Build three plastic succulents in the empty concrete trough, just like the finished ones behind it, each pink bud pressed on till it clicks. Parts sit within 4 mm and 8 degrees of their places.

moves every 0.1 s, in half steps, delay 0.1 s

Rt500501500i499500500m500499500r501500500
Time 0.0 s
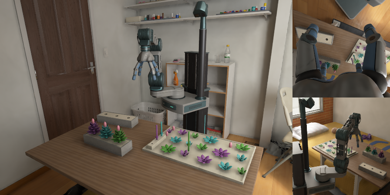C518 R498571585500600500553500415160t500407658i593500658m500593658r407500658e516526652

Rt500512500i488500500m500488500r512500500
hold
Rt500511499i489500499m500489499r511500499
Rt500510499i490500499m500490499r510500499
Rt500511500i489500500m500489500r511500500
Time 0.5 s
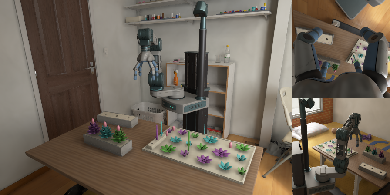C518 R498571585500600500553500415144t500419658i582500658m500582658r418500658e516526652

Rt500513500i488500500m500488500r512500500
Rt500513500i488500500m500488500r512500500
Rt500512500i488500500m500488500r512500500
Rt500512500i488500500m500488500r512500500
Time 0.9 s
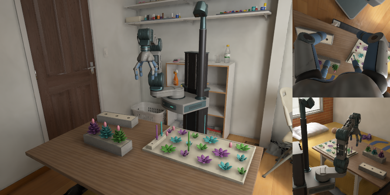C518 R498571585500600500553500415116t500434657i569500658m500569658r431500658e516526652

Rt500512500i488500500m500488500r512500500
Rt500506500i488500500m500488500r512500500
Rt500505500i495500500m500495500r505500500
Rt500503500i495500500m500495500r505500500
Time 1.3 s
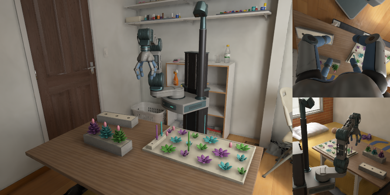C518 R498571585500600500553500415089t500447657i555500658m500555658r445500658e516526652

hold
Rt500506499i491500499m500491499r509500499
Rt500502500i497500500m500497500r503500500
Rt500499500i499500500m500499500r501500500
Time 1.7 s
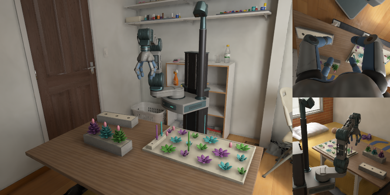C518 R498571585500600500553500415080t500451657i550500658m500550658r450500658e516526652

Rt500498500i502500500m500502500r498500500
Rt500499500
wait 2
R500494500
R500480500e500482500
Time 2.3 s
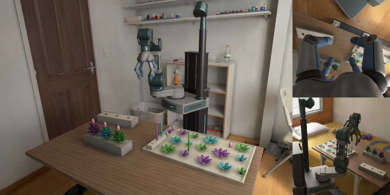C518 R498570585500600500553500415079t500451657i549500657m500549657r451500657e516526652

R500464500e500464500
R500454500e500456500
R500454500e500458500
R500460500e500458500
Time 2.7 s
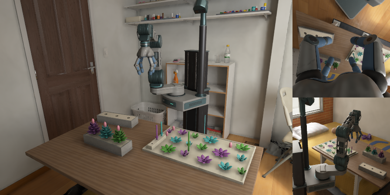C518 R498562585500600500553500415079t500451657i549500657m500549657r451500657e516520651

R501474502e499464503
hold
hold
hold
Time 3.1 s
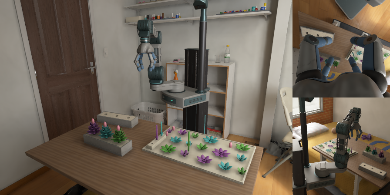C518 R498558585500600500553500415079t500451657i549500657m500549657r451500657e516513652

hold
hold
B499500502
B495500511
B489500525
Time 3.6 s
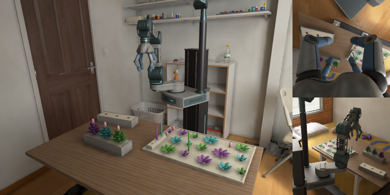C518 R498558585500600500553500415079t500451657i549500657m500549657r451500657e516513652

R504498500 B482499540
B477499553
B473498561
R500500500 B470498566
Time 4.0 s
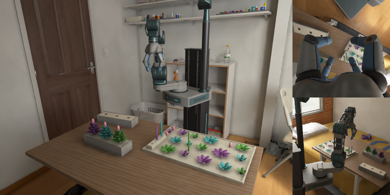C518 R514558582500600500562500422079t500451657i549500657m500549657r451500657e525513650

B469498569
B469498569
R500500500 B469498567
B472498560
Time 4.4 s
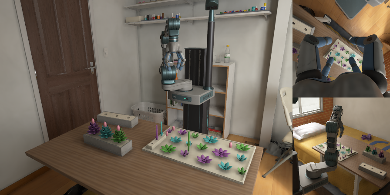C518 R546558580500600500578500437079t500451657i549500657m500549657r451500657e542513649

B476499552
B481499540
R496500500 B487499528
B494500514
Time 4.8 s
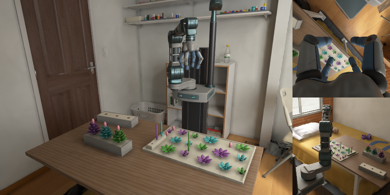C518 R570558585500600500587500451079t500451657i549500657m500549657r451500657e554513652

R495500498 B499500505
B502500508
B504500518
R504500500 B506500529
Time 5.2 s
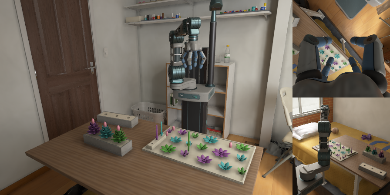C518 R574558585500600500588500453079t500451657i549500657m500549657r451500657e556513652

B508500537
B510500544
B511500550
B512500557
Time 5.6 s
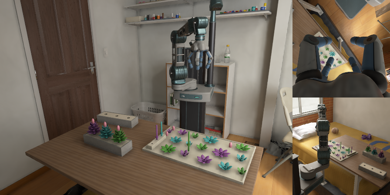C518 R585558581500600500593500463079t500451657i549500657m500549657r451500657e560513645

B513500563
R502500499 B515501568
B516501573
B517501577
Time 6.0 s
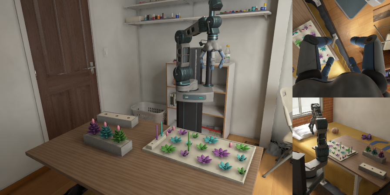C518 R604558576500600500598500481079t500451657i549500657m500549657r451500657e568513635

B517501579
B517501581
B517501582
B518501582
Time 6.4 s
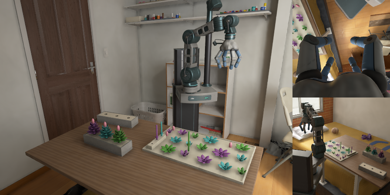C518 R630558575500600500600500505079t500451657i549500657m500549657r451500657e580513624

B518501580
R500500500 B517501578
B516501574
B515501570
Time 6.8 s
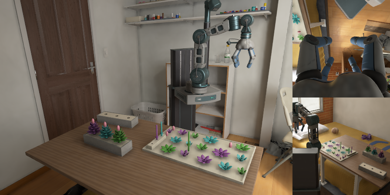C518 R655558581500600500596500529079t500451657i549500657m500549657r451500657e595513616

B514501565
B513501559
B511501551
B510501544
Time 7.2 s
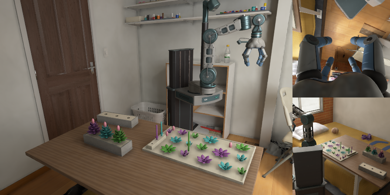C518 R675558590500600500588500548079t500451657i549500657m500549657r451500657e609513612

B508501536
R499500498 B506501528
B504501519
B503500510
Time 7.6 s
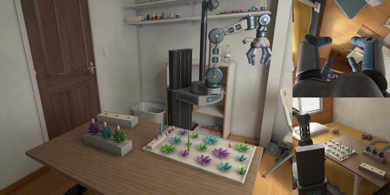C518 R685558597500600500581500558079t500451657i549500657m500549657r451500657e617513611

R499500498 B501500501
B501500493
B503500485
B505500477
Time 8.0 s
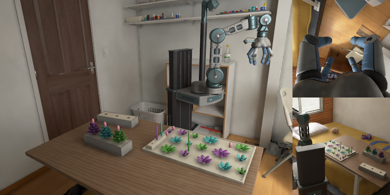C518 R686558598500600500581500559079t500451657i549500657m500549657r451500657e618513611

R498500497 B507500469
B509500461
B510500455
B511500448
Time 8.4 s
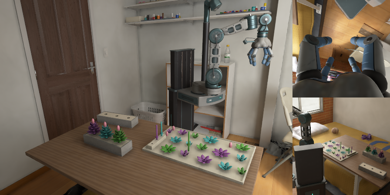C518 R681558587500600500586500551079t500451657i549500657m500549657r451500657e615513607

B513500442
B514500437
B515499432
B516499427
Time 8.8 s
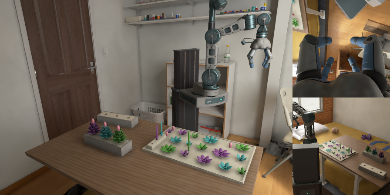C518 R670558568500600500593500536079t500451657i549500657m500549657r451500657e608513599

R499500498 B517499424
R499500498 B518499422
B518499419
B518499418
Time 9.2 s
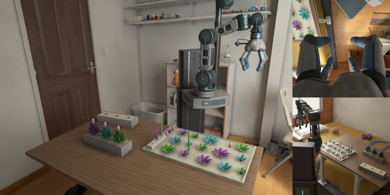C518 R650558547500600500599500513079t500451657i549500657m500549657r451500657e597513591

B518499418
B518499419
B518499420
B517499422
